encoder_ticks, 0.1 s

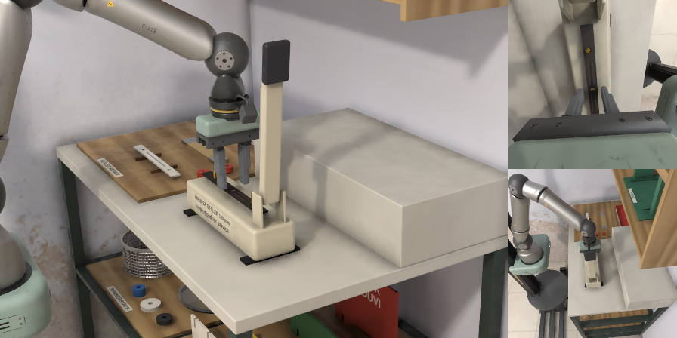R joints -9 16 -36 106 10 62 58, 463 -168 96, 0 0 -100, -100 -2 0, 33. Torso joints 391. Base. Camera -122 -1436 645, 41 84 -36, 89 -46 -4
1946,2226,1637,3257,2167,2748,2707,33,391,0,0,2048

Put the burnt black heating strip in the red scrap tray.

1950,2235,1640,3269,2174,2727,2700,33,392,0,0,2048
